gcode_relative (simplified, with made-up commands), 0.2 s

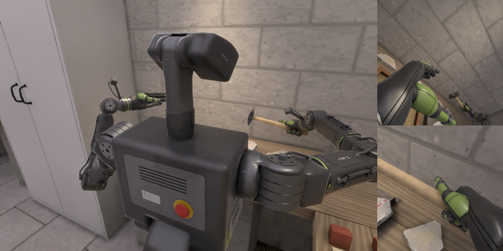R 671 -202 110, 10 39 -91, 99 9 14, 0, tips 64 97 77, 22 34 65, 6 35 57, -11 33 52, -28 42 69. L 405 315 322, 35 -94 0, -93 -35 6, 96, tips 15 12 123, 21 -106 124, 4 -106 125, -13 -107 122, -28 -104 102. Base. Camera -376 -230 603, 81 43 -41, 46 -89 -2

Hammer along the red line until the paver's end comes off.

T1 G91 G1 X10.6 Y13.4 Z43.9 A7.6 B-0.3 C-0.9 S0.0
T2 G91 G1 X-1.0 Y0.1 Z0.4
